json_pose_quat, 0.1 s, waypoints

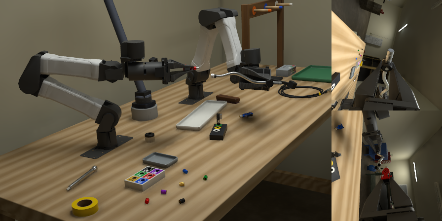R 273 -111 229, 82 57 -5, -2 12 99, 10. L 482 31 162, 38 -92 10, 6 13 99, 23. Camera 1006 -1376 544, -53 80 -29, 84 53 -7
{"right": {"position": [0.273, -0.111, 0.229], "rotation": [0.351, 0.302, 0.660, 0.592], "gripper": 0.010}, "left": {"position": [0.482, 0.031, 0.162], "rotation": [0.733, 0.652, 0.163, 0.105], "gripper": 0.023}}

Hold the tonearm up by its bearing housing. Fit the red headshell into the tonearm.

{"right": {"position": [0.285, -0.107, 0.218], "rotation": [0.346, 0.311, 0.669, 0.580], "gripper": 0.000}, "left": {"position": [0.482, 0.031, 0.163], "rotation": [0.733, 0.652, 0.162, 0.106], "gripper": 0.013}}
